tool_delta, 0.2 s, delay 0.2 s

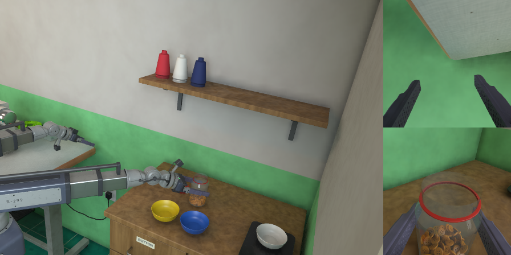R 131 728 1081, 89 34 29, 31 -1 -95, 75. L -486 779 1492, 49 56 67, -80 0 60, 80. Camera 1598, 4 39 92, 99 -11 0

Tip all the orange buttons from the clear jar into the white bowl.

R508501494501505500490 L500500500
